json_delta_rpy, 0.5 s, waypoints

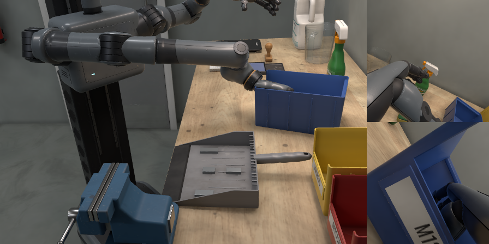R 684 262 18, 50 -11 -86, 68 66 31, 2, tips 17 32 107, 25 56 109, 6 45 63, -13 42 57. L 433 421 285, 83 -32 -47, -33 -94 5, 96, tips 17 13 122, 29 -106 123, 6 -107 125, -18 -107 121. Camera 1265 -525 541, -72 51 -48, 61 79 -8

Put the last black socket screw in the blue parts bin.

{"right": {"position": {"x": 0.5, "y": -0.2, "z": 1.1}, "grip": 0.13, "thumb": {"thumb_x": 1.0, "thumb_y": -5.3, "thumb_z": 0.1}, "index": {"index_x": 1.0, "index_y": 9.1, "index_z": -0.2}, "middle": {"middle_x": 0.0, "middle_y": 0.7, "middle_z": 7.8}, "ring": {"ring_x": 0.0, "ring_y": -1.0, "ring_z": 5.3}}, "left": {"position": {"x": 0.4, "y": -0.3, "z": 0.6}}}
